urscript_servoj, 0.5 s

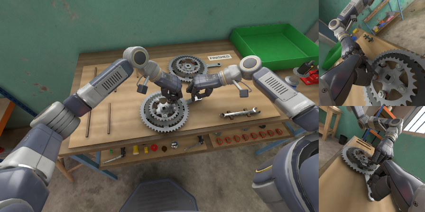R joints 69 67 -89 83 123 -70 -74, 457 -207 31, -1 36 -93, 22 91 35, 0, tips 21 44 81, 19 38 120, 6 44 74, -10 40 66, -23 39 60. L joints 5 63 -64 69 85 -74 -49, 459 -118 37, -1 -7 -100, 21 97 -7, 0, tips 24 -63 91, 19 -51 107, 7 -45 63, -10 -43 56, -23 -42 51. Torso joints 507. Base. Camera 104 -13 536, 55 -8 -83, -15 -99 0
servoj([1.2087, 1.1640, -1.5551, 1.4442, 2.1431, -1.2229, -1.2847]) # right
rq_move(255) # right
set_thumb([0.021, 0.044, 0.081]) # right
set_index([0.019, 0.038, 0.120]) # right
set_middle([0.006, 0.044, 0.074]) # right
set_ring([-0.010, 0.040, 0.066]) # right
set_little([-0.023, 0.039, 0.060]) # right
servoj([0.0889, 1.0941, -1.1089, 1.2129, 1.4851, -1.2920, -0.8613]) # left
rq_move(255) # left
set_thumb([0.024, -0.063, 0.091]) # left
set_index([0.019, -0.051, 0.107]) # left
set_middle([0.007, -0.045, 0.063]) # left
set_ring([-0.010, -0.043, 0.056]) # left
set_little([-0.023, -0.042, 0.051]) # left
set_torso([0.507])
set_base([0.000, 0.000, 0.0000])

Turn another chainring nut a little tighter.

servoj([1.2109, 1.1631, -1.5565, 1.4445, 2.1408, -1.2230, -1.2863]) # right
set_index([0.017, 0.044, 0.122]) # right
set_middle([0.006, 0.044, 0.075]) # right
set_little([-0.022, 0.039, 0.060]) # right
servoj([0.0943, 1.0905, -1.1089, 1.2134, 1.4841, -1.2927, -0.8666]) # left
set_thumb([0.021, -0.057, 0.099]) # left
set_index([0.023, -0.035, 0.095]) # left
set_middle([0.007, -0.046, 0.060]) # left
set_ring([-0.010, -0.044, 0.053]) # left
set_little([-0.023, -0.043, 0.048]) # left
